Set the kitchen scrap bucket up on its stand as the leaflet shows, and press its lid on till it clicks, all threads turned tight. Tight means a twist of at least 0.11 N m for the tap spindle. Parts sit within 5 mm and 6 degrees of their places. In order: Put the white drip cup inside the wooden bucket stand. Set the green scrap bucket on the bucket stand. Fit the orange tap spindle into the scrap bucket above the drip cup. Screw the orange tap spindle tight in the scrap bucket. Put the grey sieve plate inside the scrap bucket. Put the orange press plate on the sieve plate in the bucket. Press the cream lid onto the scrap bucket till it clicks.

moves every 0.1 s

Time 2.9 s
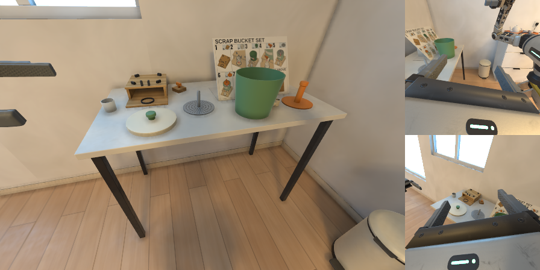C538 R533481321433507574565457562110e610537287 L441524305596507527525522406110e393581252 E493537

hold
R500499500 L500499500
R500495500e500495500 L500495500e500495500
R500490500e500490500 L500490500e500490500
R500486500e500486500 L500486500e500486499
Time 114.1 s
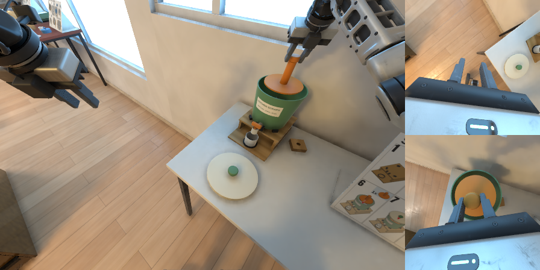C549 R580561387507592539598501482035e586537299 L434559322500594534600500500035e378531264 E500549

R500507499
R500515499
R501521499
R500523499
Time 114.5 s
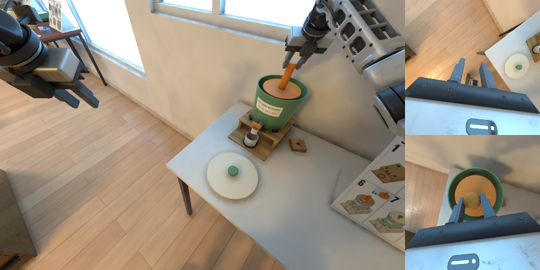C549 R581568386507592539598500482035e587541298 L434559322500594534600500500035e378531264 E500549

R500523499
R500521500
R500517500
R500514499
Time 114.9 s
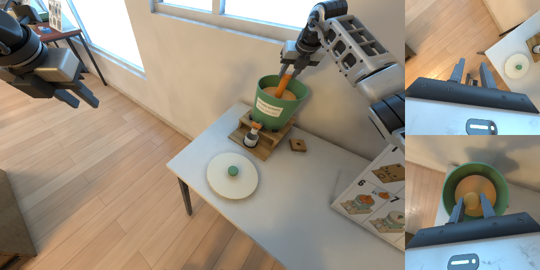C549 R581576386507592538598501482035e588546297 L434559322500594534600500500035e378531264 E500549

R500516500
R500523500
R500528500
R500529500
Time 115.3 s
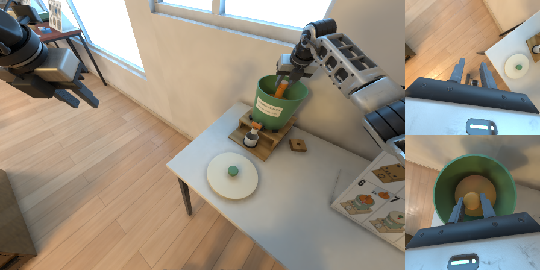C549 R581587386507592539598501482035e589550296 L434559322500594534600500500035e378531264 E500549

R500525500
R500520499
R500514499
R500509500500500500515
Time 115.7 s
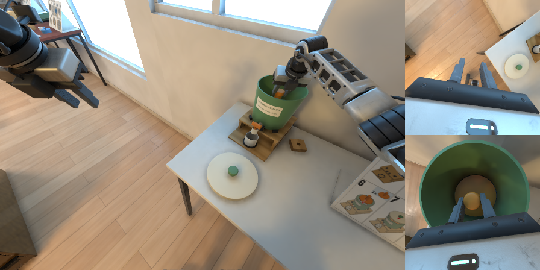C549 R581595386507592539598501482035e588554294 L434559322500594534600500500035e378531264 E500549

R500505500
hold
hold
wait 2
R500490500
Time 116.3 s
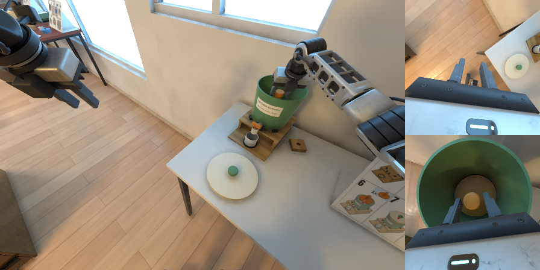C549 R581596386507592539598501482050e588555294 L434559322500594534600500500035e378531264 E500549

R500479500
R498470497500499500500e502492502
R494466492499498500500
R486467479499496500500
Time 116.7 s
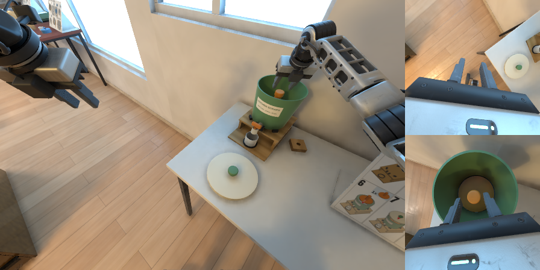C549 R579584385506592538599501483050e590551295 L434559322500594534600500500035e378531264 E500549

R477472467499494500518
R472483459499494500500
R469493456499494500500
R468505455499493500500
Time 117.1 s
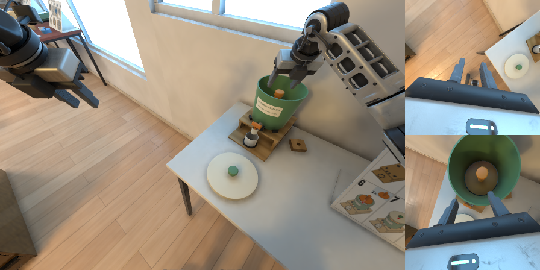C549 R568576368503592539600500492068e597555289 L434559322500594534600500500035e378531264 E500549

R468516457499493500500
R469525459498494500500
R471531462498494500500e503523484
R473535464499493501500e502524483
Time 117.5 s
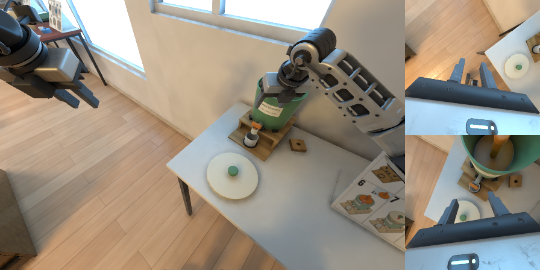C549 R555585350500593538600499502068e601563282 L434559322500594534600500500035e378531264 E500549

R473537465499493501500
R474538466498494500500
R475538467499494500500
R476539468499493500500
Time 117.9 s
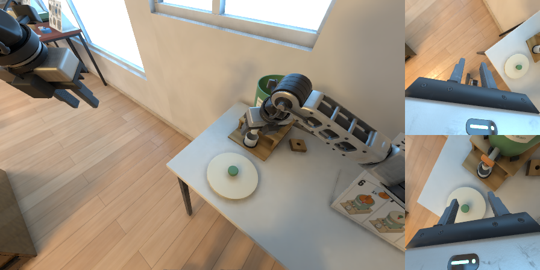C549 R545599337497593537599500510068e601572275 L434558322500594534600500500035e378531264 E500549

R476539468499493500500
R477538470499494500500
R480536474499495500500
R486529482500496500500
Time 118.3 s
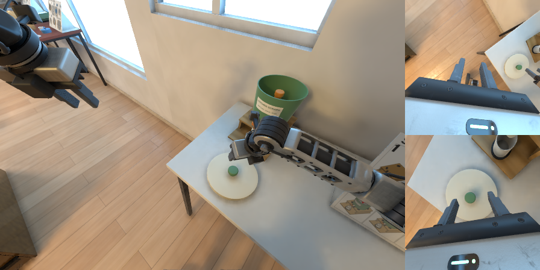C549 R534618323493593535598500520068e599580268 L434558322500594534600500500035e378531264 E500549

R492520490500497500500
R496511496
hold
hold
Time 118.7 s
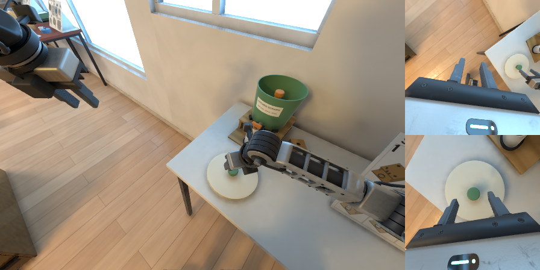C549 R531624320492593535597500523068e598582266 L434558322500594534600500500035e378531264 E500549

hold
hold
hold
R501499501
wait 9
R500501499
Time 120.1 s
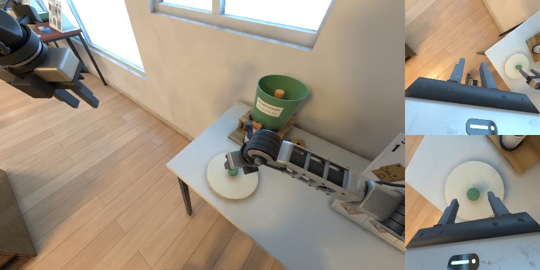C549 R531624320492593535597499523068e598582267 L434558322500594534600500500035e378531264 E500549

hold
R500500500
hold
R499501500
R499507501
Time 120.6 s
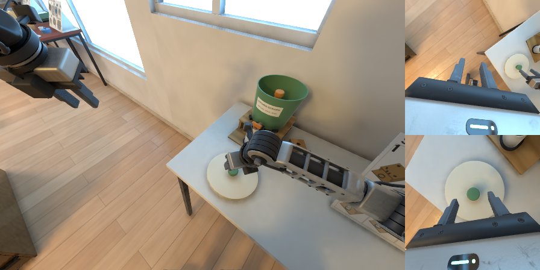C549 R531624320492593535597500523068e598582266 L434558322500594534600500500035e378531264 E500549

R499514501500499501500
R499521502
R499526503
R498526503
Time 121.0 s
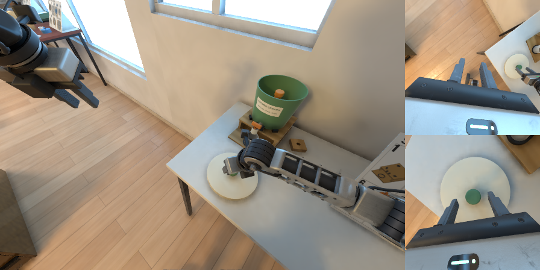C549 R531634321491593534597500524068e597584265 L434558322500594534600500500035e378531264 E500549

R499523504
R499518504
R499514502
hold
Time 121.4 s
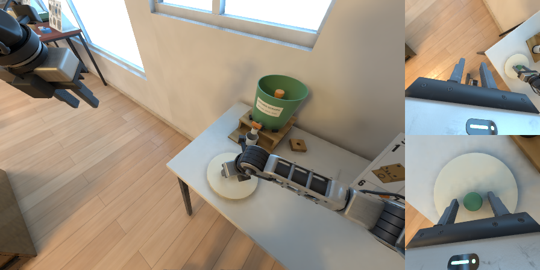C549 R530641323491593535597500524068e595586264 L434558322500594534600500500035e378531264 E500549

R500502500
hold
hold
R500500500500500500463
hold
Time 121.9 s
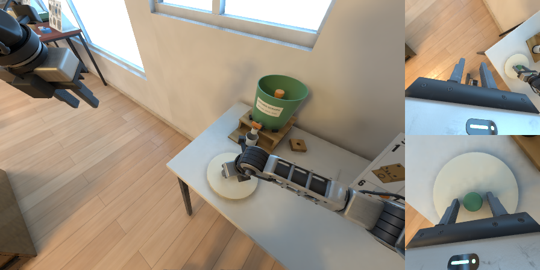C549 R530642323491593535597500524047e595586264 L434558322500594534600500500035e378531264 E500549

hold
hold
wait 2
R500491500
R501481501
